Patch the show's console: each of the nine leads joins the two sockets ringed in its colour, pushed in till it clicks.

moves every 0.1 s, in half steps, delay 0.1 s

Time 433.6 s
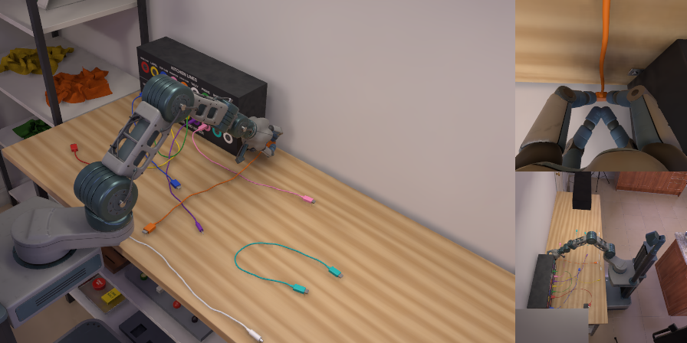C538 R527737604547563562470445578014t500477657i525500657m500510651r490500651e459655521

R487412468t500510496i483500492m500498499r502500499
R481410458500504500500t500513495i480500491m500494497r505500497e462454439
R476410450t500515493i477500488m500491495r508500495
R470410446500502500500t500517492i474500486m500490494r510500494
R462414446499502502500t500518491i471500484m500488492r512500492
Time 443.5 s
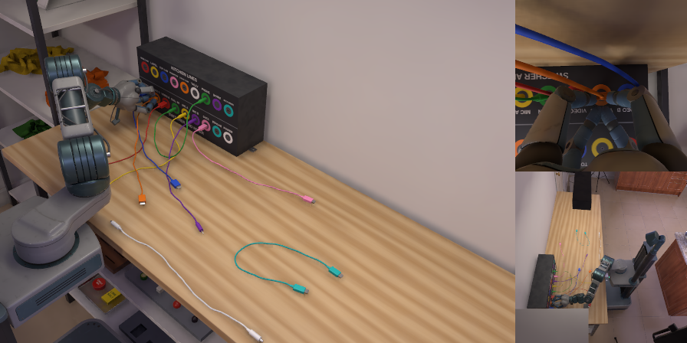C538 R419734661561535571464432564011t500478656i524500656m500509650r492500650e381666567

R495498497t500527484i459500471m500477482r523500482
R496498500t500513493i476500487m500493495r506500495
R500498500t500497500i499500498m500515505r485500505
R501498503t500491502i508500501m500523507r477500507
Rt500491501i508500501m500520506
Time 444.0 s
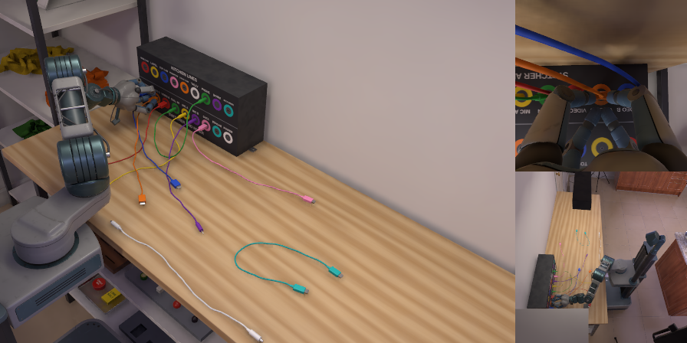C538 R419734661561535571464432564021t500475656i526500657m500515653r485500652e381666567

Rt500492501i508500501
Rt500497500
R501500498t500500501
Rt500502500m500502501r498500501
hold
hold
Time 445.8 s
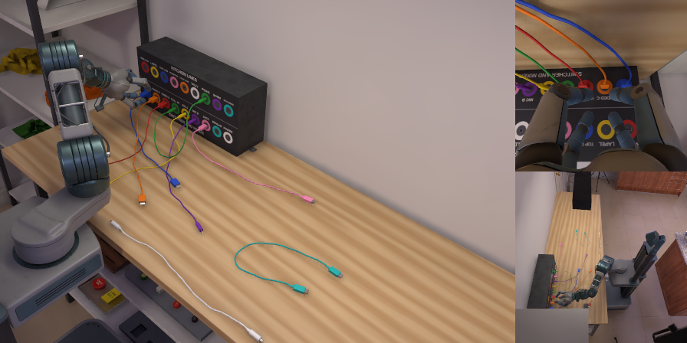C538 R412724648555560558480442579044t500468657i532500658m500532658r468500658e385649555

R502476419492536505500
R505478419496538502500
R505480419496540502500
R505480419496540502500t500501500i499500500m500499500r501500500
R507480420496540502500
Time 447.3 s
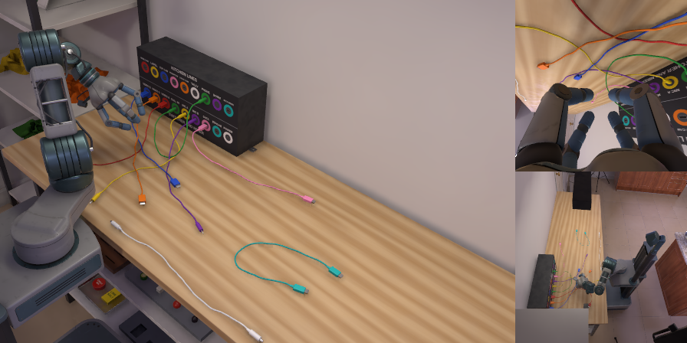C538 R419715589569571485564450559042t500469657i530500658m500531658r469500658e378639546

R526514450500538500500
R529514449499538502500
R528512451501536503500
R526512450502536501500
R526514450502538501500
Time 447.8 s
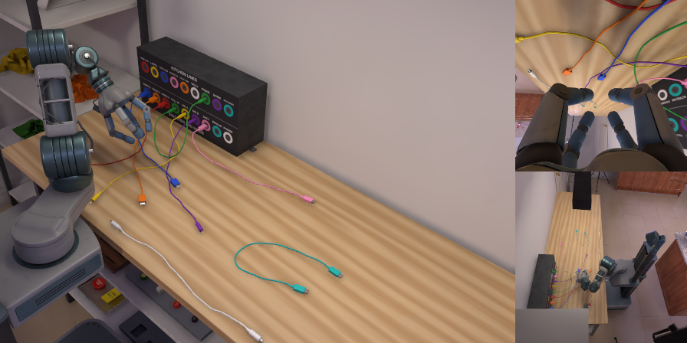C538 R425718576561571465579451536042t500469657i530500658m500531658r469500658e383640548

R526514450499538502500
R526514450499536502500
R526512450502536501500
R526512450502536501500
R526514450502538501500
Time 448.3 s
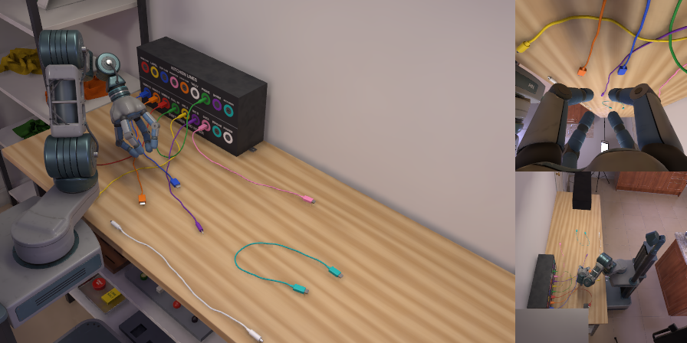C538 R431722562545572447587451507042t500469657i530500658m500531658r469500658e392639547

R526516450502538501500
R526516450502536501500
R524518454502532501500
R521524459502528501500
R516526466502520501500
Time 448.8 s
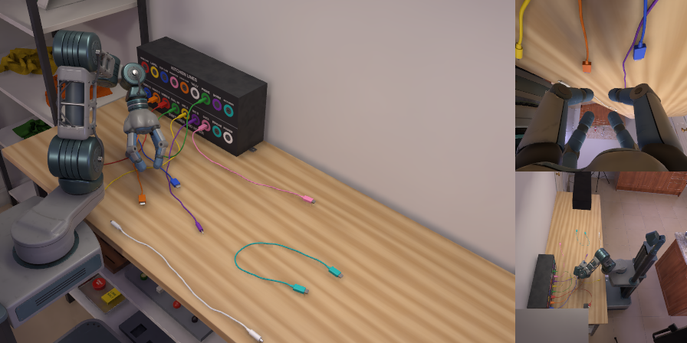C538 R438727547523573436584451475042t500469657i530500658m500531658r469500658e402638544

R511524478502510501500
R504520490
hold
hold
R500500500
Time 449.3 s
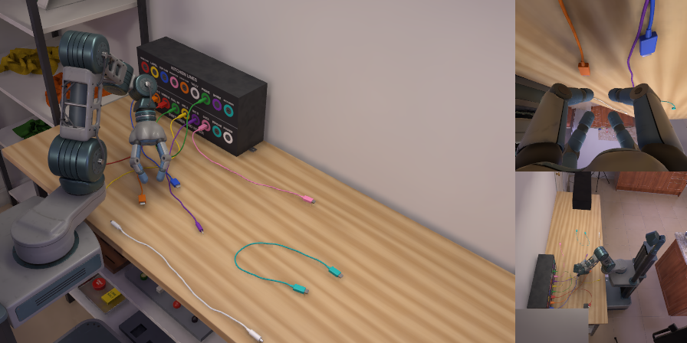C538 R440732542516574434581452466042t500469657i530500658m500531658r469500658e406638543

hold
hold
R491508499496500500500
R479520496489500498500
R464534497484502495500
R460542497482502496500
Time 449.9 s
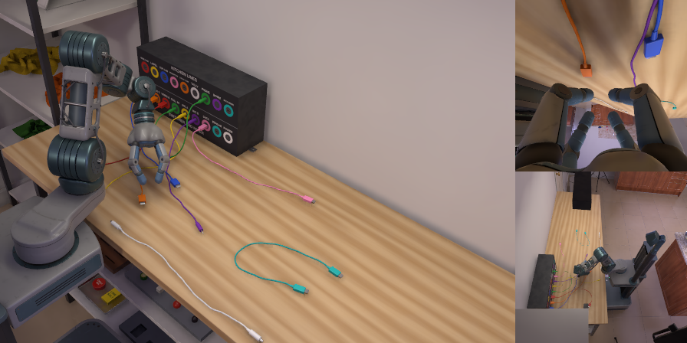C538 R438734542517571432581451468042t500469657i530500658m500531658r469500658e405639546

R469548497486502496500
R482548498492502498500
R494536499
R498522499
R500510500
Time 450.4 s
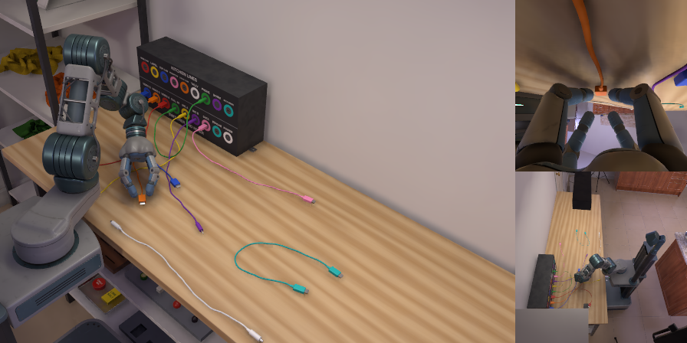C538 R431746541518562424579445473042t500469657i530500658m500531658r469500658e402647559

hold
R502502501i501500500
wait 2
R502504501t500498501i502500501
Rt500504501i496500501m500494500r507500500
R500506500t500511501i489500501m500487500r513500500
R501506498t500511500i489500500r513500499
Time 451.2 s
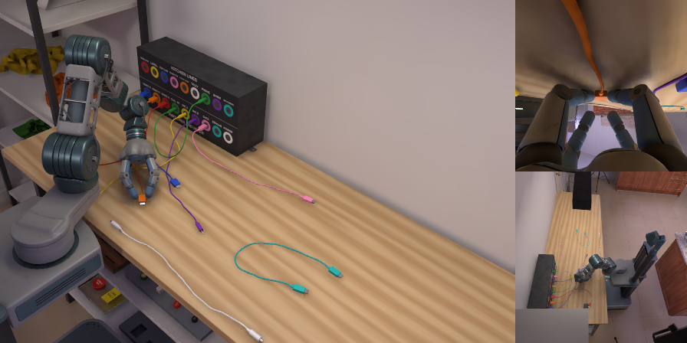C538 R431747541517563424579445472035t500473658i527500657m500528658r473500658e402648559

Rt500501499i498500499m500493499r506500499
R502506497t500508495i487500493m500492494r509500494
R502508497t500516491i476500486m500482488r518500488
Rt500521488i469500481m500477483r524500483
R501506498t500520489i470500482m500483488r517500488
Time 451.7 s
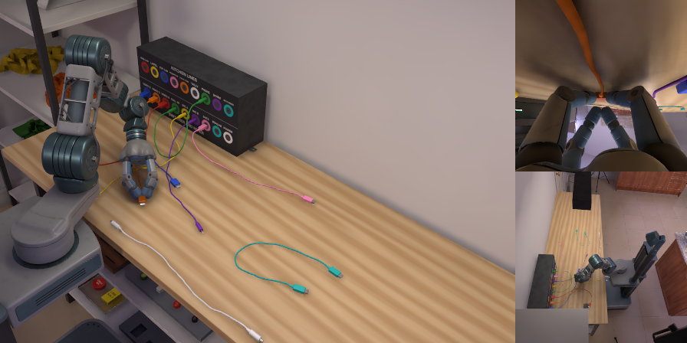C538 R431748541517563424579445472015t500477657i523500657m500510651r490500651e402648560

Rm500486491r514500491
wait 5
R501496498
R501486498
R501470498t500517492i473500485m500489493r511500493
R500456500500498500500t500512495i482500491m500497498r503500498
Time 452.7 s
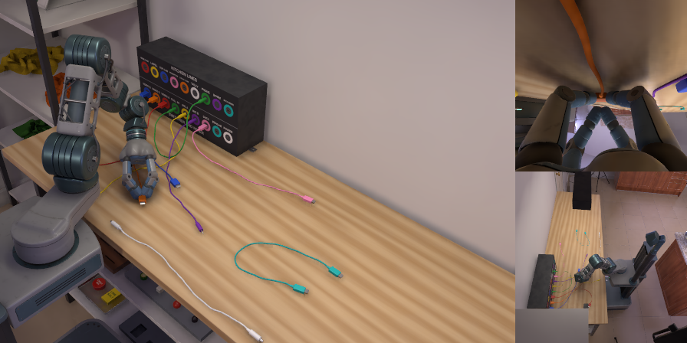C538 R431747541517563424579445472014t500477656i523500657m500510651r491500651e402647559

R500440507498494499500t500508497i486500494m500501501r499500501
R499430513498486499500t500511496i483500492m500498499r502500499
R499436525499476502500t500513494i479500490m500494497r506500497
R498446534497468501500t500516493i476500488m500490495r510500495
R498458538498462499500t500517492i473500486m500488493r512500493
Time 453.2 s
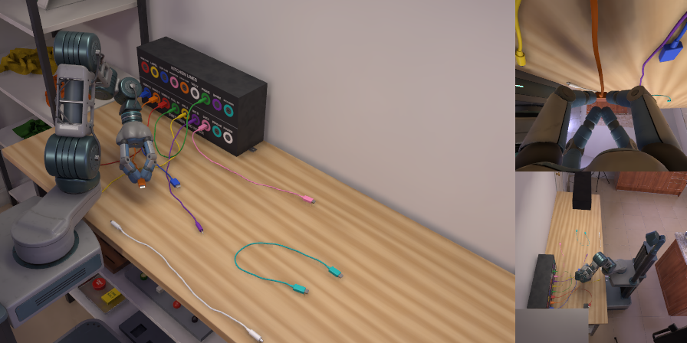C538 R431731544525564427582446480016t500476657i524500657m500511652r490500652e398642551

R498464538498460499500t500519490i471500483m500486491r514500491
R498468538498460499500t500520490i469500482m500485490r515500490
R498470538498462499500
R498470538498462499500t500519490
R499470537499462497500t500517492i473500485m500489493r511500493
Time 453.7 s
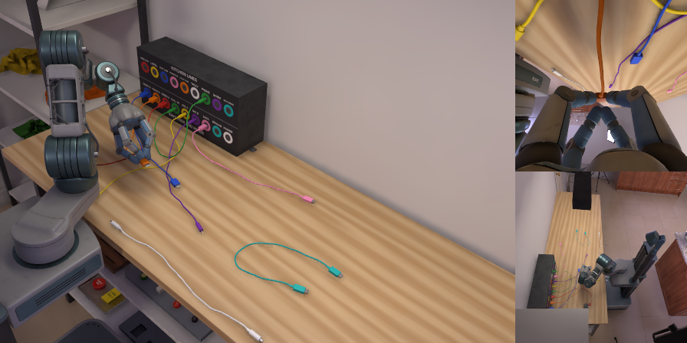C538 R432722554548563440583446510014t500477657i524500657m500510651r491500651e389640549

R498470538501462498500t500515493i475500487m500491495r508500495
R498470538500462500500t500509497i484500493m500499500r500500499
R498470538498462499500t500508497i485500493m500501500r499500500
R500472538498462499500e477486472
R501474540500462500500e478486470
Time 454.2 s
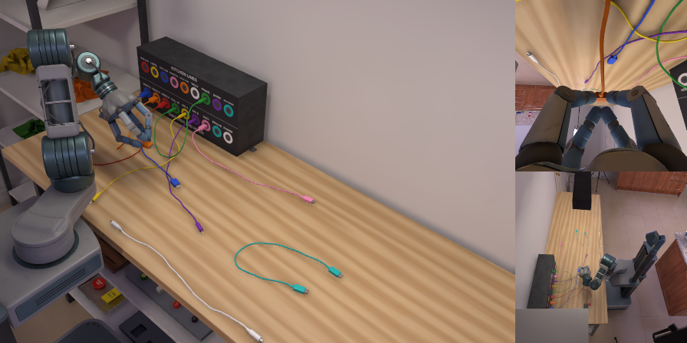C538 R432713565566563460575445538016t500476657i524500657m500511652r489500652e384638544

R500478542500462500500t500510495i484500492m500497498r503500498
R502482543501462498500t500509496i485500493m500499499r501500499
R502486546501462498500
R503488549500462500500m500499500
R505492553500460500500
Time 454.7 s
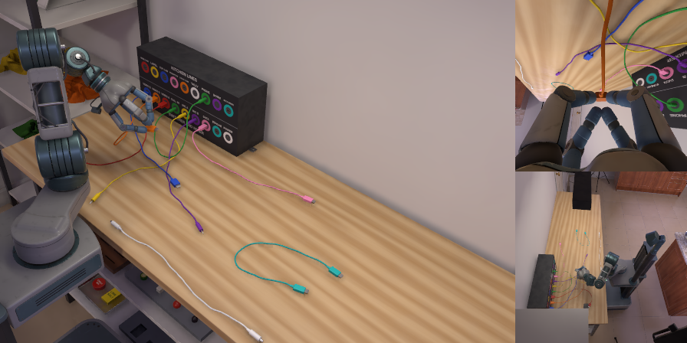C538 R433708577576563485557445561017t500476657i524500657m500512652r489500652e382635536

R507496554500460500500t500510496i483500492m500497499r503500499
R507498554500462500500t500512495i480500490m500494497r506500497
R506500555502462501500t500514493i477500488m500491495r509500495
R508502556502462501500t500516492i474500486m500489493r511500493
R508502556502462501500t500518491i472500484m500487492r513500492
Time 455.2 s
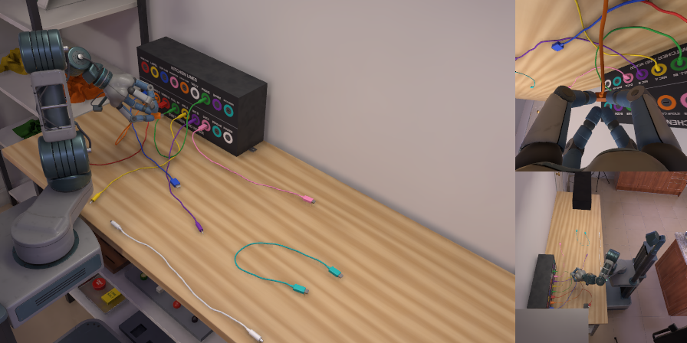C538 R434707593577563513532445577015t500476657i524500657m500511652r490500651e386633531

R508502556500462500500t500519490i469500482m500485490r515500490
R508502556500460500500r514500491
R508500556502460501500t500519491
R509502557502460501500
R511502558502462501500
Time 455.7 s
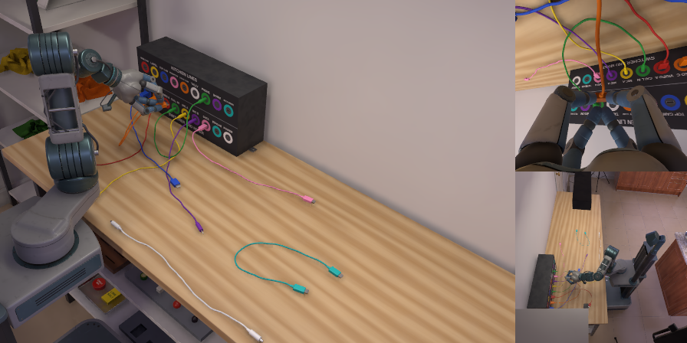C538 R436707609568563538503445584014t500477656i524500657m500510651r491500651e393633527

R515502563500462500500
R520500566500464500500
R528500562501474503500
R533500553501486503500
R531500538
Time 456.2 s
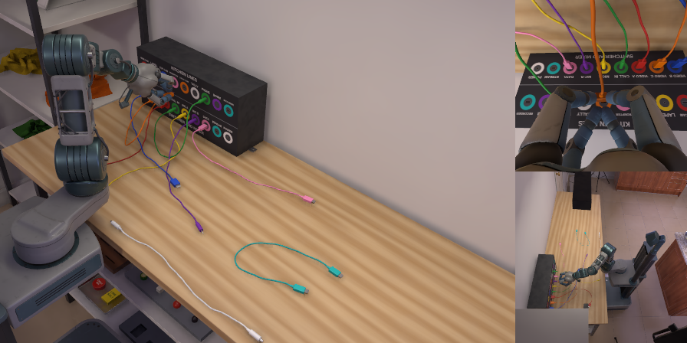C538 R441708626553563557478445581014t500477656i524500657m500510651r491500651e401633528

R522500525
R512500512t500516492i472500484m500489493r511500493
Rt500511495i480501490m500497498r503500498
Rt500508498i485501494m500501501r499500501
R500500500i485501493
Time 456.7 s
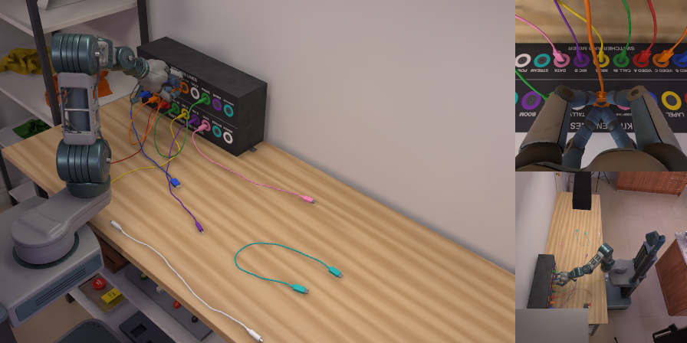C538 R445708632551563558476445580015t500477656i524500657m500510651r491500651e404635532

Rt500509497i485501493
Ri484501493
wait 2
R503500502t500513494i478501489m500492496r507500496
R507500507t500515493i476501488m500491495r509500495
R508500510499500502500m500491495r509500495
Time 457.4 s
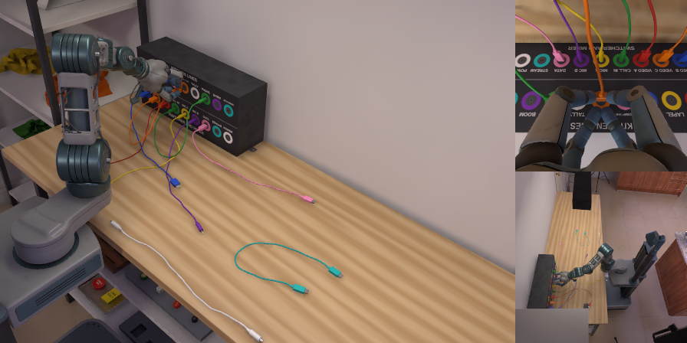C538 R446708632551563558476445580016t500476658i524500657m500512652r490500652e404635532

R506500509m500492495
R505498508499500502500i476501487
R506500506i476501487
R506500506i476501487
R505502503
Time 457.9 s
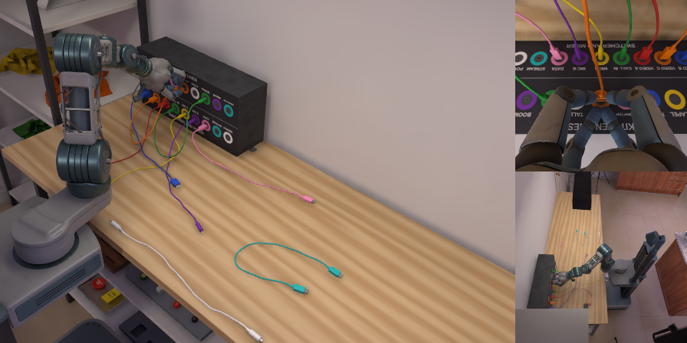C538 R447708634550564558477446581015t500477657i524500657m500511652r491500651e405635534

R507502504502500501500t500516492i474501486m500490493r510500493
R507502507t500519490i470501482m500486490r514500490
R508502510499502497500t500522488i466501478m500482487r518500487
R507502511496500495500t500525486i462501474m500478484r521500484
R510502511499500497500t500527484i458501470m500475481r524500481
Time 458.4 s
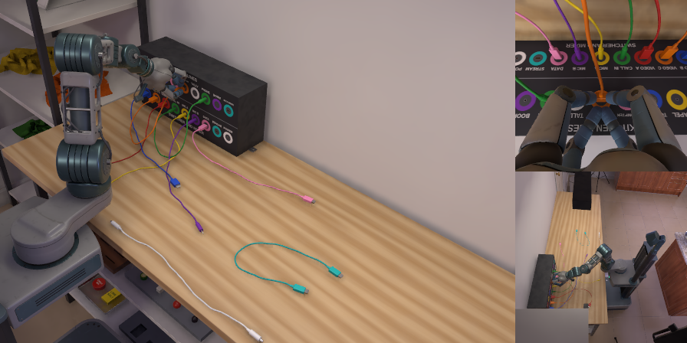C538 R448708635550565557477446581014t500477657i523500657m500510651r492500651e405636535

R512500512504500500500t500530481i456501466m500472477r527500477
Rt500530482
Rt500529482
hold
hold
R507502504515500491500
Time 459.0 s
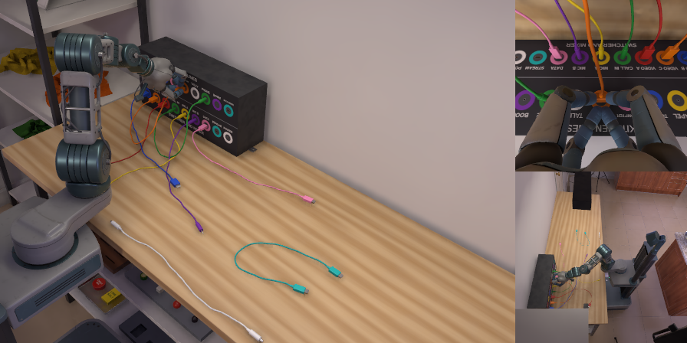C538 R448708635550565557477447581013t500478656i523500656m500509651r493500650e405636536

R504502500525500482500
R503500499530502478500
R502498501531502477500
R503498499530500474500
R502498501529500476500
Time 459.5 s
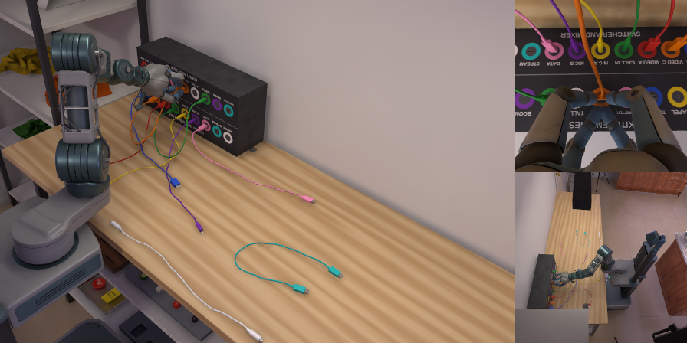C538 R448708635558546567469436571013t500478656i523500657m500509651r493500650e402636537

R506498509
R512496515505500496500
R516494517
R519496519
R518498520
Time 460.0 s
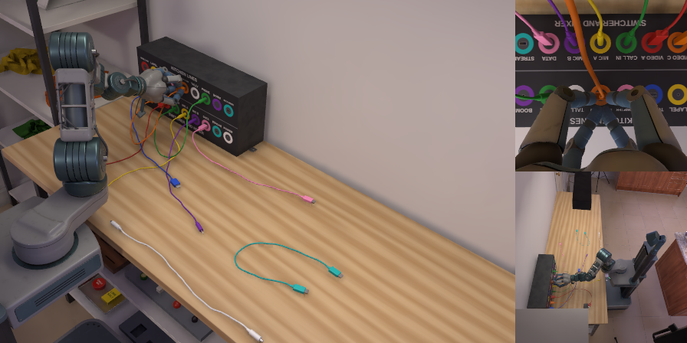C538 R448708635561534571463433564012t500478656i523500657m500509651r493500650e399638542

R515500518
R516500519
hold
hold
R512500512503500499500
R506500506
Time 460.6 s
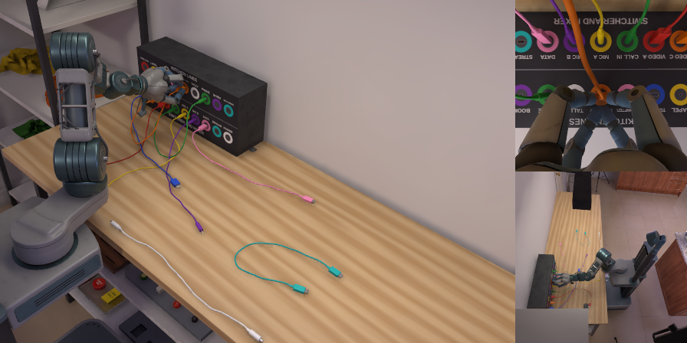C538 R448708636561534571463433564013t500478655i523500656m500509651r493500650e400638542

R502500501501500498500
R499500497
R498500496
R499500495t500528484i458500471m500475480r524500481
Rt500528483i458500469m500474479r525500480
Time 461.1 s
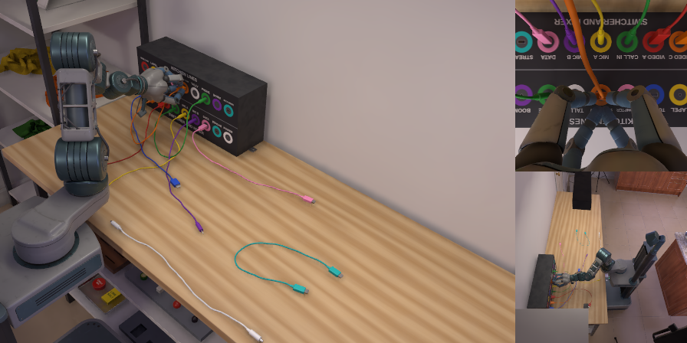C538 R448708635561534571463433564012t500478656i523500656m500509651r493500650e400638541

Rt500530482i456500467m500472477r526500478
R498500496
hold
hold
Rt500516492i475500486m500485490r514500490
R498498499t500501500i501500500m500501500r500500501
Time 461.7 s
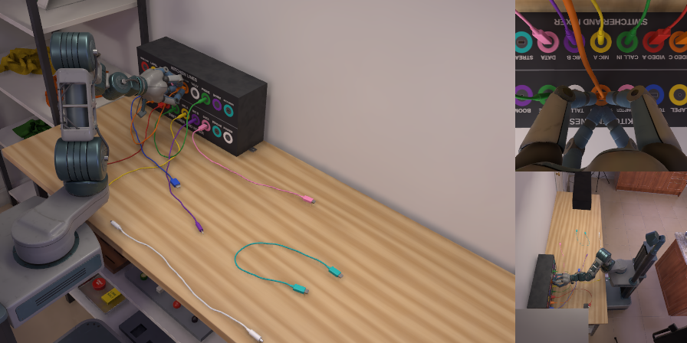C538 R448708635561534571462433564013t500478656i523500657m500509651r493500650e399638542

R500498500t500498500i502500500m500502500r498500500
R502500501t500496500i503500500m500503500r497500500
Rt500494500i505500500m500510502r489500502
Rt500492501i506500500m500513504r485500504
Ri506500500m500514504r485500505
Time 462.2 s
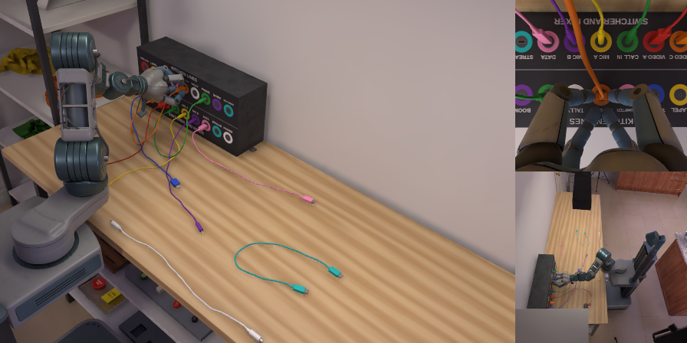C538 R448708635561534571462433564024t500472656i528500657m500515652r487500652e399638542

Rt500499500i502500500m500510503r489500503
Rt500501500m500507502r493500502
Ri499500500r495500501
Rr497500501
Rr498500501
hold
R496496495
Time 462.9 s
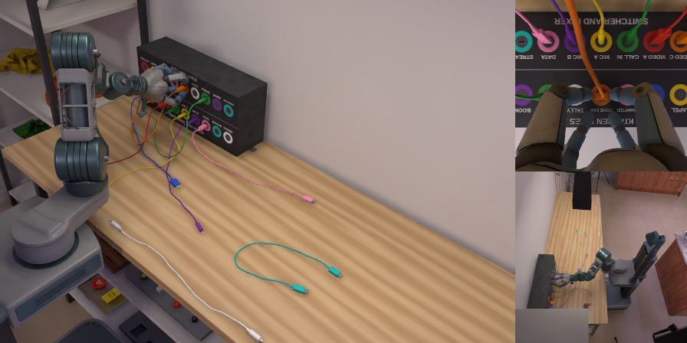C538 R448708635561534571462433564043t500468657i532500657m500531657r469500657e399638542

R490492489499500502500
R484488483494500506500
R483488478488500509500
R482488475482500515500
R482488472477502519500
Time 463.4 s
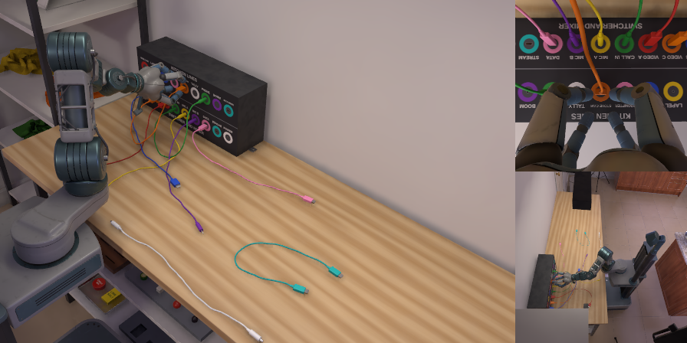C538 R446706633560538570464434566043t500468657i532500657m500531657r468500657e399636536

R481488465475508522500
R482492456478514521500
R485496444482524517500
R489498437487532513500r501500500
R490500435492536509500t500503499i495500498m500495498r506500498
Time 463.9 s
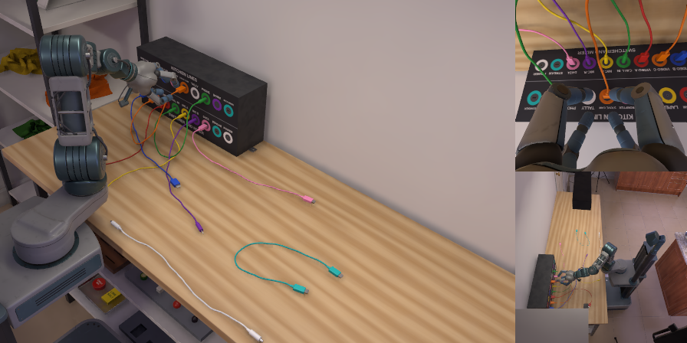C538 R441704623556560557480443580043t500468657i532500657m500531657r468500657e400632525

R495502436494536506500t500499500i500500501m500501500r501500500
R497502435496538502500t500503499i494500498m500495498r506500498
R500502434496540502500t500498501i502500501m500503501r498500501
R499504436498540503500t500503499i496500498m500496499r504500498
R500504439499538502500t500507498i490500496m500490497r510500496
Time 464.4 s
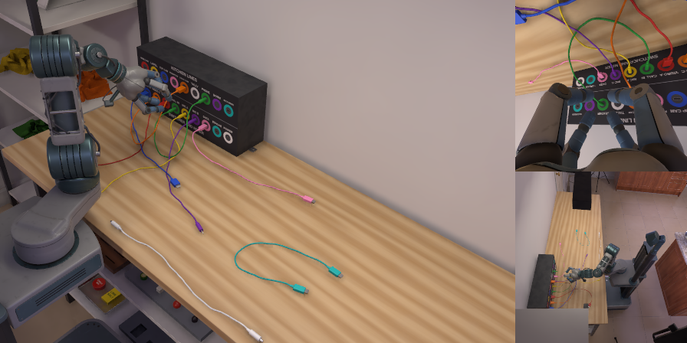C538 R439705603567567531514448584039t500470657i528500656m500528656r473500656e394632523

R502506440499538502500t500500501i502500501m500502501r497500501
R503510445499538502500
R507514450499538502500
R511514455499538502500
R512516461499538502500t500499500
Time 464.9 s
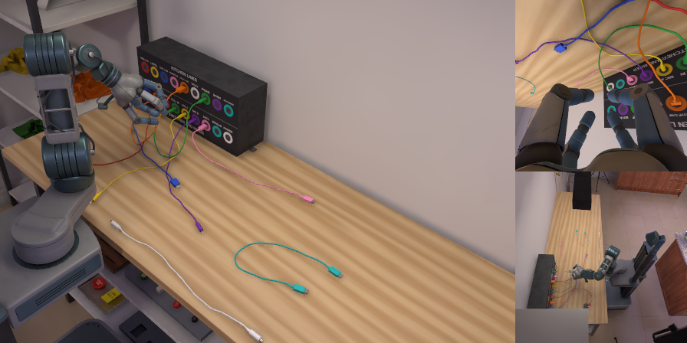C538 R439707587572569507543449575040t500470658i530500657m500529657r471500657e390632526

R515520464499538502500
R517524468499538502500
R520526470499538502500
R519528472501536503500
R520528475501536503500
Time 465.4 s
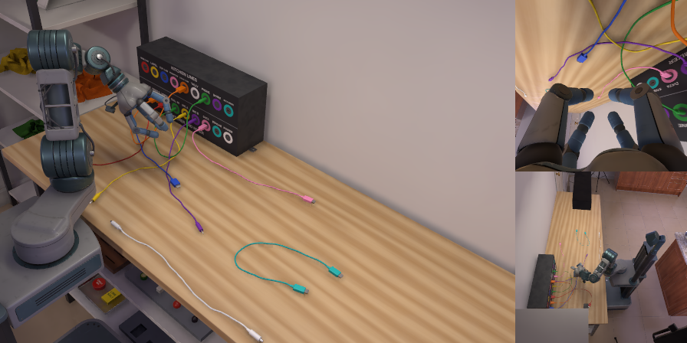C538 R443713577568571482567450555042t500469658i530500657m500530657r470500657e389634536

R520526475501536503500
R520528475501536503500
R518528474501536503500
R520528475501536503500
R520528475502536501500
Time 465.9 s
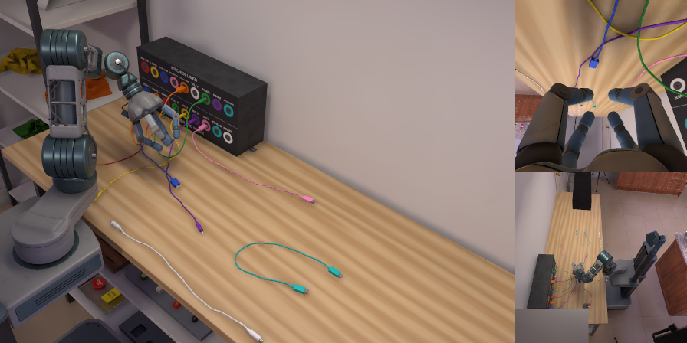C538 R448720569557572461582451530042t500469658i530500657m500530657r470500657e394638546

R521530473502536501500
R518534474502530501500
R515536479502522501500
R512530484502512501500
R508522491
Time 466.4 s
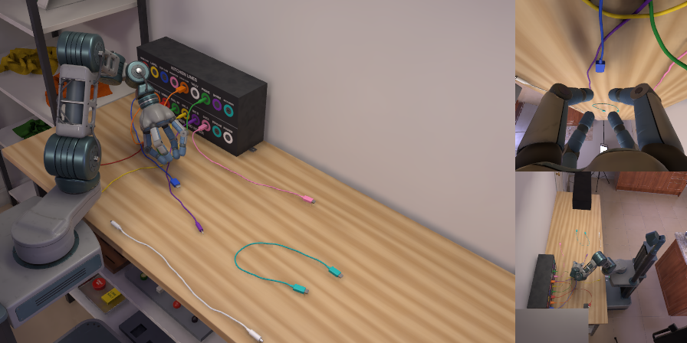C538 R452728563544573448587452506042t500469658i531500657m500530657r470500657e401642552

R502514497
hold
hold
hold
hold
R508510491497502498500
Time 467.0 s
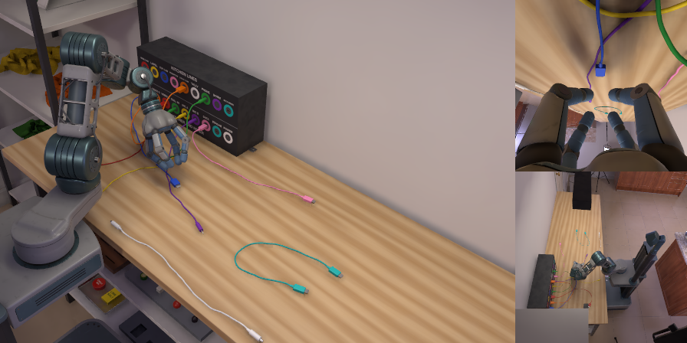C538 R453732561542574447588452502042t500469658i531500657m500530657r470500657e402643552

R514520481491502495500
R523532470487504490500
R526542465484504488500
R519548472487502490500
R511548486494500494500
